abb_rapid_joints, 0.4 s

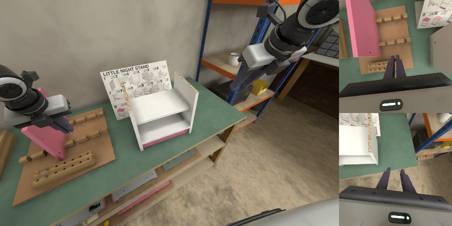R joints 124 74 -99 121 85 -92 47, 461 -363 355, 46 -14 -88, -6 -99 12, 36. L joints 73 50 -64 103 64 -95 61, 546 280 212, 33 8 -94, 25 -97 0, 6. Torso joints 392. Base. Head -15 43. Camera 150 -21 585, 70 -19 -69, -26 -97 0
T_ROB_R: MoveAbsJ [124.4,73.6,-98.8,120.6,84.9,-92.5,46.7], vmax, fine, tool0;
T_ROB_R: g_MoveTo 35.9;
T_ROB_L: MoveAbsJ [73.4,49.9,-64.5,102.8,64.3,-95.3,60.8], vmax, fine, tool0;
T_ROB_L: g_MoveTo 6.0;
Set_torso [391.7];
Set_base [0.0,0.0,0.0];
Set_head [-14.9,43.4];

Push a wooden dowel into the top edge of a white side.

T_ROB_R: MoveAbsJ [124.4,73.6,-98.8,120.6,84.9,-92.5,46.6], vmax, fine, tool0;
T_ROB_L: MoveAbsJ [81.3,33.8,-64.5,88.7,64.6,-99.0,54.3], vmax, fine, tool0;
T_ROB_L: g_MoveTo 0.0;
Set_base [0.0,-0.1,0.0];
